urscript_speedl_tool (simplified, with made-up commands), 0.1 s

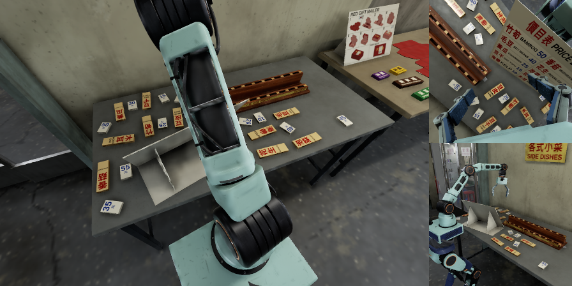R -82 360 610, 13 98 -17, -11 -16 -98, 132. Base. Camera 1459, 0 80 60, 100 0 0

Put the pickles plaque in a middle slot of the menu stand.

speedl(in_tool([0.015, -0.031, -0.002, -0.05, 0.04, 0.07]), a=5)
rq_move(11)
set_base([0.000, 0.000, 0.00])
